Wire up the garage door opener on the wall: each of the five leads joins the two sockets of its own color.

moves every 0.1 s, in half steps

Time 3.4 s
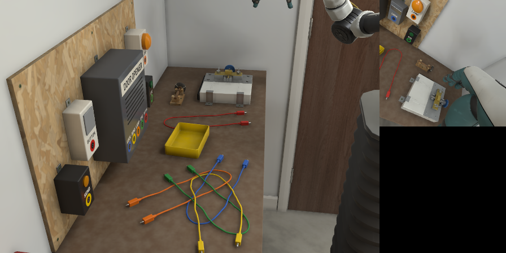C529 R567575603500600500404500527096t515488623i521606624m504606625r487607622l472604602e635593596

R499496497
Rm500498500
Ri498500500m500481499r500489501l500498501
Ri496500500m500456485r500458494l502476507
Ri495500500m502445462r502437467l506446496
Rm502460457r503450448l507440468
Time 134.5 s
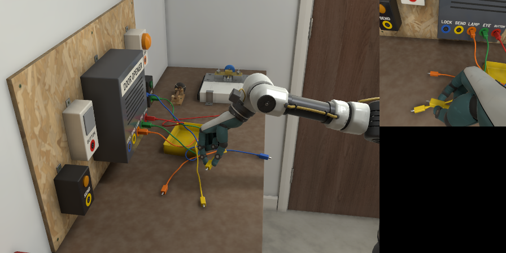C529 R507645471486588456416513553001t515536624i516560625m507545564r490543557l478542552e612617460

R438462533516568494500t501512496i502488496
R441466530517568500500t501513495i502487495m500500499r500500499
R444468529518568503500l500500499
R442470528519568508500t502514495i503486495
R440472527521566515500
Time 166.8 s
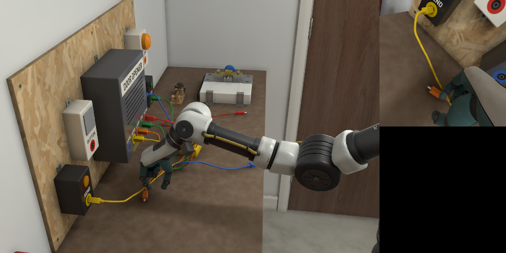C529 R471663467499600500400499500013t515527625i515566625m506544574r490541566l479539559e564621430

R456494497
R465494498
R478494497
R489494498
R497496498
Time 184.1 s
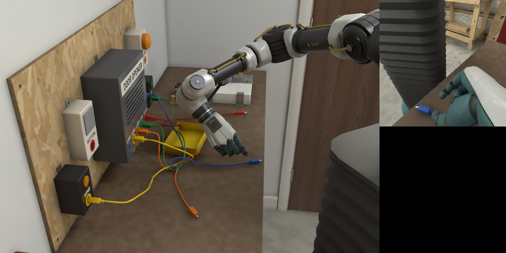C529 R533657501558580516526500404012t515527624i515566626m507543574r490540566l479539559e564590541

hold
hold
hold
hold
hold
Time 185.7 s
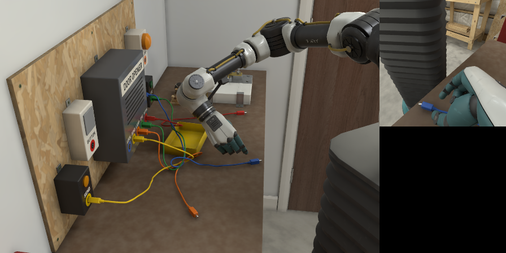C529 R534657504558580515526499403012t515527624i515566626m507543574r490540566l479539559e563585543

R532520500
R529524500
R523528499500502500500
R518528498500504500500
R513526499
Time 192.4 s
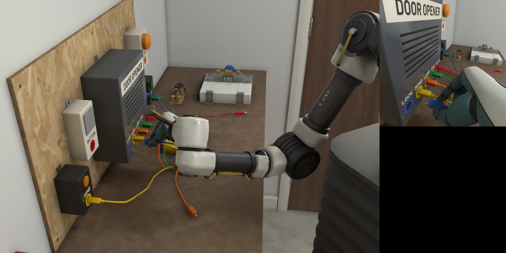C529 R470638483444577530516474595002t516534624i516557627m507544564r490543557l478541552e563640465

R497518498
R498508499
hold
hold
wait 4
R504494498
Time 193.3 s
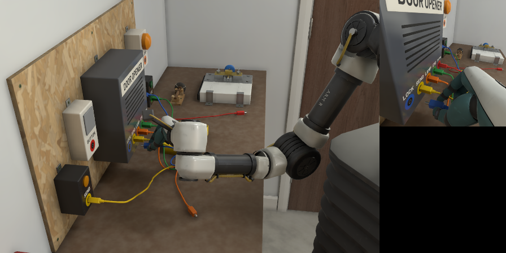C529 R469640483444577530515474595002t516534624i516557627m507544564r490543557l478541552e563640466

hold
hold
hold
R493500493501508506500
R484502489502514511500
R477502484501518516500
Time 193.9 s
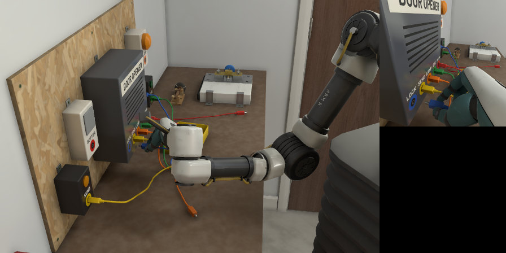C529 R467640482442574534522474594002t516534624i516557627m507544564r490543557l478541552e561639463

R477502484503518514500
R481500492502512508500t502509497i501491497
R484498499
R489496502
R492496502
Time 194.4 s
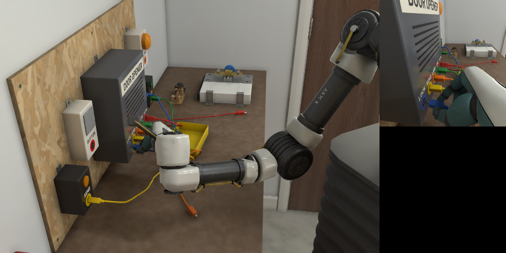C529 R462641481441571539530475592002t516534624i516557627m507544564r490543557l478541552e556636460

R493496500
R493496500
R497496501
Rt501509498i502489497
Rt501510497i502487496r500500499
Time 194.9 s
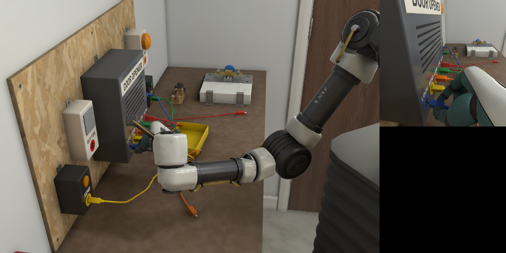C529 R461640481441571539530475592002t516534624i516558627m507544564r490543557l478541552e555635460

Rt501512497i502486495m500500499l500500499
Rt502514496i503484494
R498496499t503521492i504477490
R496496499t504530487i506469485
R492496502500496500500
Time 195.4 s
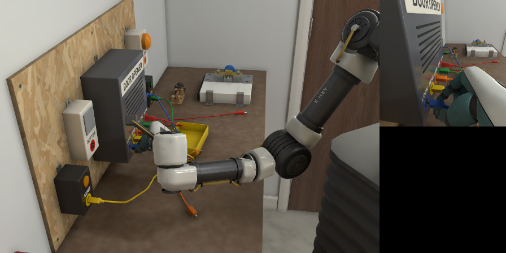C529 R461640481441571539530475592000t515536624i517557627m507544563r490543556l478541551e555635460

R489494502499488494500i505468484
R490494500498484489500m500501500
R488494499498482489500
R486496495498486492500
R482498495
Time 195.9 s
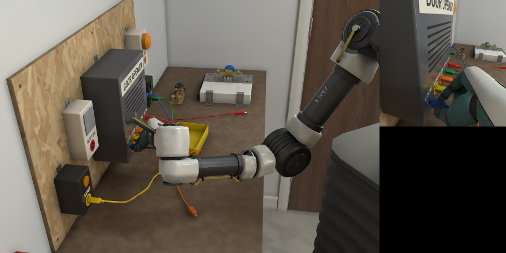C529 R460640481443576532518474595000t515536624i516558627m507545563r490543556l478541551e555635462

R478500492
R476502493500496500500
R474504492t505527488i507466483
R476506493
R478506492
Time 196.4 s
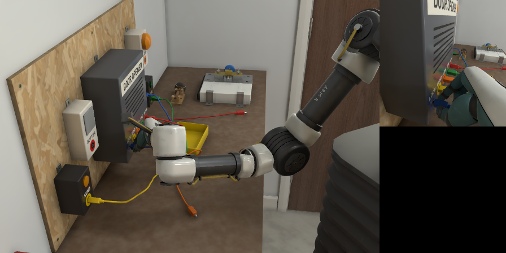C529 R458640481444576532518473595000t511538623i515560627m507545563r490543556l478541551e553634461

hold
hold
hold
R482506495t508527488i508462481
R482508497t508527487i508462480
R482510497
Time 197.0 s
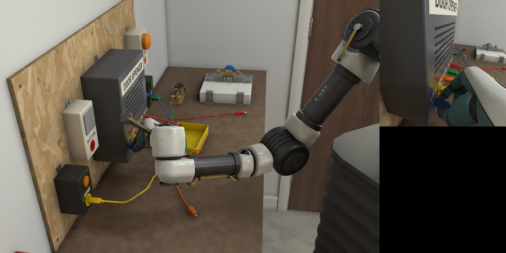C529 R457640481443576532518473595000t510539623i515560627m507545563r490543556l478541551e553634461

R482510497
R488506496
R488504496
R486504495
R486502493
R484504491
R484506491
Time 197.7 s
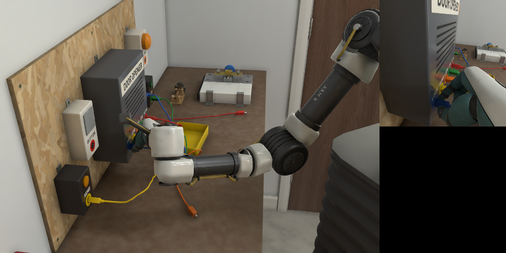C529 R457640481443576532518473595000t509540622i515561627m507545563r490543556l478541551e553634462

hold
R485506494
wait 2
R490506493t505514495i504479493
R496506492t501500500i500499500
R500506493t500498500i500502500
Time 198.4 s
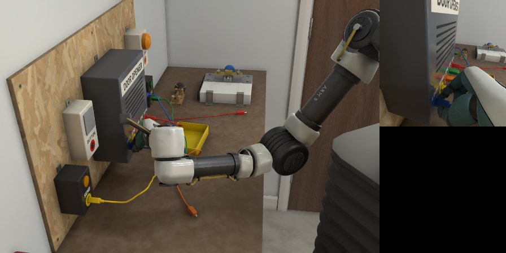C529 R457640481443576532517474595000t509540622i516563628m507545563r490543556l478541551e553634461

R506502492t500495500i499502499
R522482486t501489501i499506498m500500502r500499502l500499501
R533460477499496497500t503491502i499503497m500498506r500498504l501497503
R534448475492482487500t504493502i500500497m500499504r500499503l501498505
R526450479485466473500t504497501i501498499m500498505r500499507
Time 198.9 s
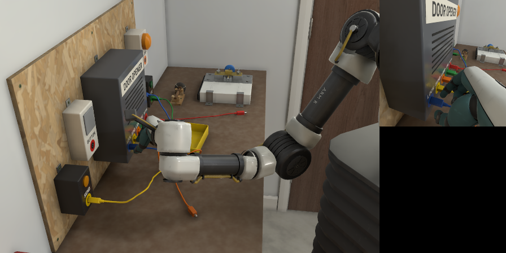C529 R461636477444579527511475596012t512529624i514569625m507544568r490541560l479539554e556636460

R517460485482448463500i501497500m500498504r500499505l500500502
R515472486481436460500m500499504r500499505l500500502
R519484484481428465500
R520492482482424470500m499501502l500500502
R525500481484422477500
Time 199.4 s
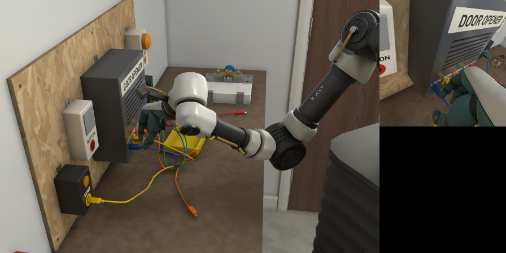C529 R466631472467594488455495589011t515528624i516567625m507543572r490540566l478539558e555636473

R527506482485422483500m500501502l501500502
R528514480485422487500
R530520482484424491500
R535528481482422497500
R539534478480422501500
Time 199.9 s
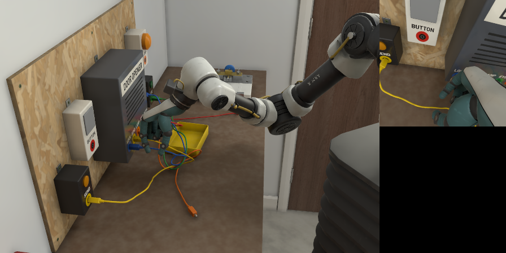C529 R473635467493593464409509542012t515528624i516567625m507543574r490540566l479539559e561628509

R543540476479424502500
R544544475478426504500
R547552474475430507500
R545556477473436508500
R539554483475448507500
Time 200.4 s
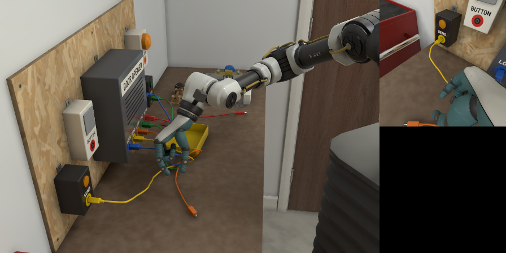C529 R486647460517585451403507478012t515528624i516567625m507544574r490540566l479539559e568603537

R527546489480462508500
R520540492487476505500
R515534493491486503500
R508520496494494501500
R504506498
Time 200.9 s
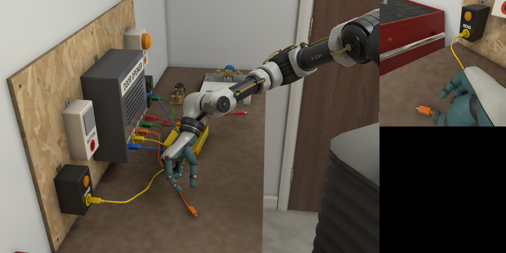C529 R491657458525580445409500458012t515528624i516567625m507544574r490540566l479539559e570607536

hold
R501498498
hold
R503502492
R508508481500498500500
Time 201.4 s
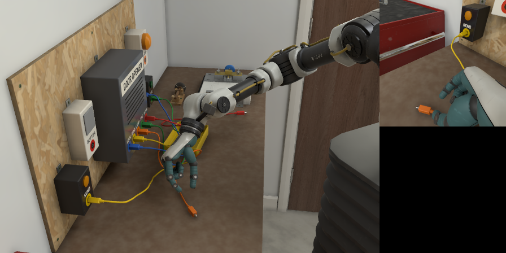C529 R492657458525580445409500458012t515528624i516567625m507544574r490540566l479539559e571607536

R512516472500496500500
R513522467500496500500
R510528471502496501500
R509530477502496501500
R507530483500496500500
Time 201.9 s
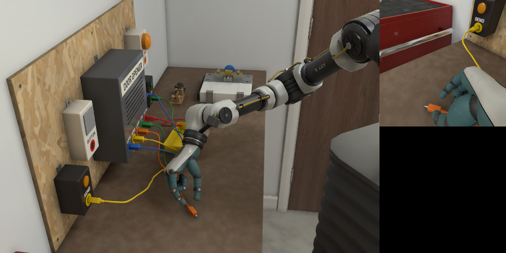C529 R494663452527580446411500455012t515528624i516567625m507544574r490540566l479539559e574620527

R505526489
R502520494
R502514497
R501508498
R501504498
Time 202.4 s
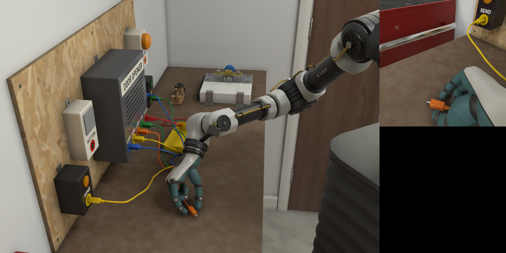C529 R495668451527580446411500454012t515528624i516567625m507544574r490540566l479539559e576624523

Rt500499500
Rt499499501
hold
Rt499502501i500497501
Rt499504500
Rt499505500i500496500
Rt499506500i500493500
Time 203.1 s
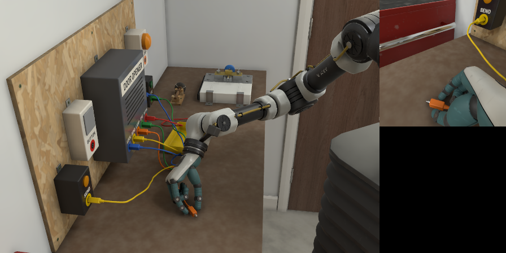C529 R495668451527580446411500454008t516531625i516564626m507544574r490540566l479539559e575624523

Rt499506500
Rt498506500i500494500
Rt499503499i501494499
Rt499506498i501493498r500500499
Rt499511496i502490496m500500497r500500497l500500498
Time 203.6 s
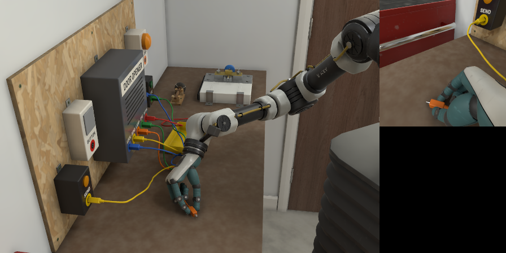C529 R495668451527580446411500454002t517534625i516558626m507544574r490540566l479539559e576624523

Rt500514495i502488495l500500497
Rm500500497r500500497
Rt499513496m500500497r500500497l501501497
Rm500500497r500500497
hold
Rm500500497r500500497l500500498
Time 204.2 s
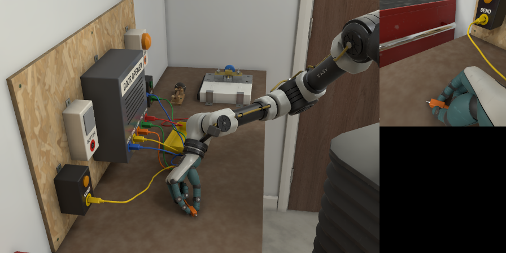C529 R495669451527580446411500454001t517535625i516558625m507544568r491540560l479540554e576625523

hold
R501496498t500517494i503484494m500500497r500501497l500500498
R501488498t500520493i503482493m500500497l500501498
R499472497t500517494i502484494m500500497
R499454497t500511497i501489497m500501498r499501499
R497438498497504493500t500509497i501491497m500501498l500501499
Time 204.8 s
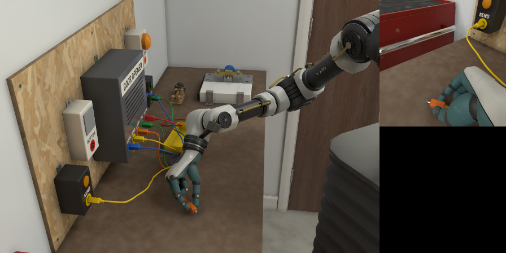C529 R495664451527580446411500454001t516535624i516558626m507544564r490541557l479541552e575622525

R492426502491512482500r499501499
R484422501483522469500t501509497r500502499
R482426502476530457500
R480434501472536449500
R479440502469538447500
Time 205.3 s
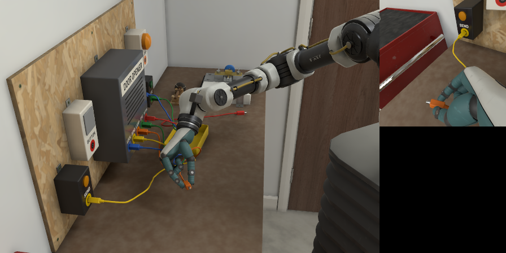C529 R491646451535561429406520471002t516535624i516558626m507545562r490543556l478542551e567607535

R480446501467538446500
R480448501470538445500
R482448502470536445500
R483444500470536448500
R483442500474534453500
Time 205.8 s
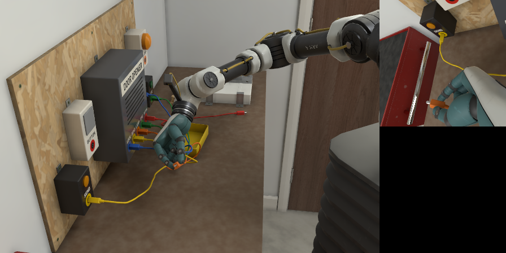C529 R486632451528523407418557490002t516535624i516558626m507545562r490543556l478542551e562593540

R485440497477528460500
R488450496483520471500
hold
R497490498498502496500
hold
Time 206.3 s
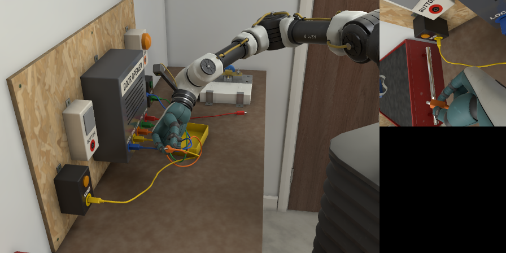C529 R483622451517507402431572493002t516535624i516558626m507545562r490543556l478542551e560581542

R501496498500500500500
R502498497
hold
hold
hold
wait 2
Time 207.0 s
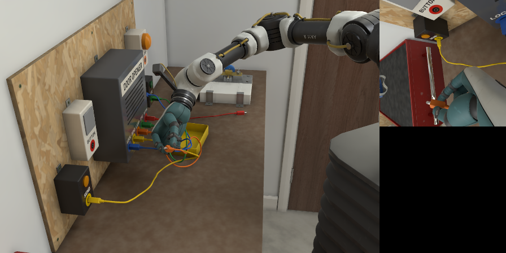C529 R483622451517507402431572493002t516535624i516558626m507545562r490543556l478542551e560581542

R501500496
hold
hold
hold
Rt502510497 B500499499
B498495494
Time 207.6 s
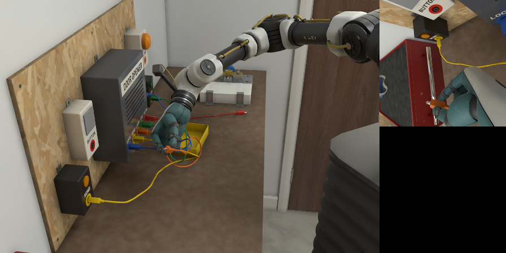C529 R483623451517507402431572493002t516535624i516558626m507545562r490543556l478542551e560582542

B496488487
B494481480
B492476473
B489471468
B487467463
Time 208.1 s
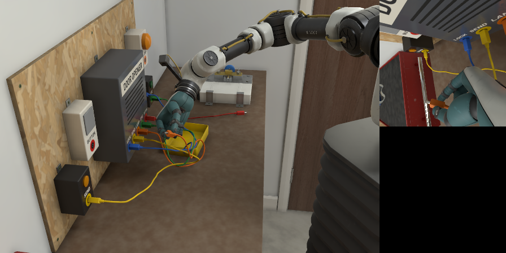C529 R483623473509507401430572499002t517535624i516558626m507545562r490543556l478542551e568582557

B487464460
B486462457
B486461456
B486462457
B487464459
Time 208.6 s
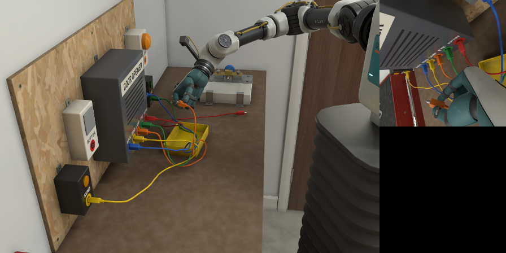C529 R491623515493507400431572509002t517535624i516558626m507545562r490543556l478542551e587582585

B487466462
B489470466
B491474471
B493480477
B495486484
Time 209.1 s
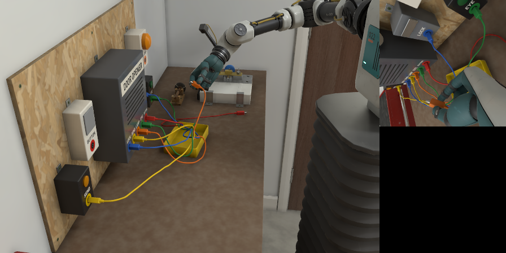C529 R501623546482507402432572518002t517535624i516558626m507545562r490543556l478542551e605582604

B497492492
hold
R496498495
hold
hold
